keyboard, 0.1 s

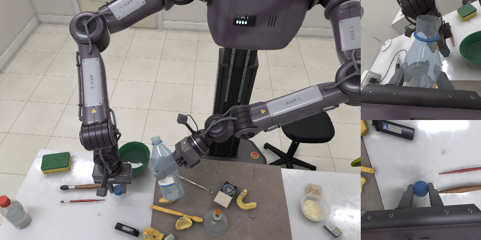R -206 869 470, 0 100 0, -100 0 1, 30. L -60 731 453, -80 45 -39, -5 60 80, 57. Camera 913, 0 75 66, 100 0 0

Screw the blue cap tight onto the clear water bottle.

R> d10 r21 s1 q7 x7 L> d11 s1 i3 q2 j2 x4
